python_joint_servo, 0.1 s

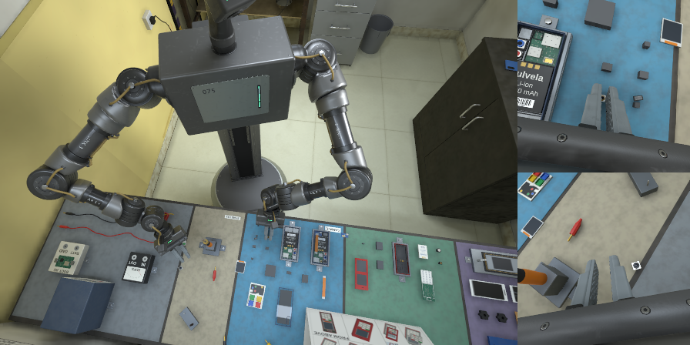R joints 57 60 -108 113 1 -36 -100, 489 -292 81, 61 28 -74, 41 -91 -1, 16. L joints 64 14 -122 103 -24 -64 -49, 462 45 25, 58 -20 -79, -32 -95 0, 8. Torso joints 857. Base. Camera 644 2 1113, -40 5 -91, 17 98 -3
right.servo_j([0.997, 1.047, -1.881, 1.979, 0.010, -0.623, -1.742])
right.gripper.move(0.016)
left.servo_j([1.124, 0.252, -2.122, 1.796, -0.420, -1.124, -0.852])
left.gripper.move(0.008)
torso.move(0.857)
base.move(0.000, 0.000, 0.000)

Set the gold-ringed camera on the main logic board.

left.servo_j([1.123, 0.263, -2.087, 1.818, -0.469, -1.135, -0.836])
left.gripper.move(0.007)
